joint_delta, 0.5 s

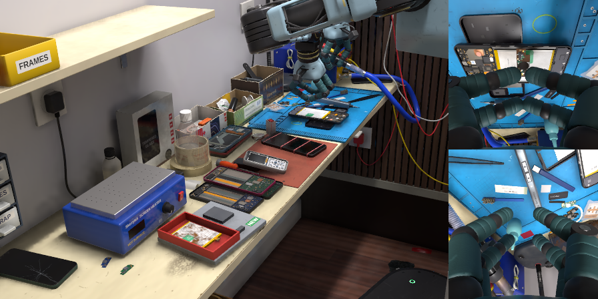R joints 67 42 -79 106 63 -88 -12, 481 -155 133, 16 -4 -99, 26 96 0, 21, tips 19 -19 131, 19 19 131, -19 19 131, -19 -19 132. L joints 69 24 -94 96 -111 67 88, 435 -3 63, 6 -20 -98, 97 23 1, 2, tips 18 9 109, 19 -10 108, -19 -7 108, -19 7 108. Torso joints 695. Base. Camera -528 1255 645, 66 -62 -42, -70 -71 -5

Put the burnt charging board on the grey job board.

R501500500500500499500500m500500500r500500500 L517774504705531494422498t500499499i500504498m500502499r500498499 B500500500
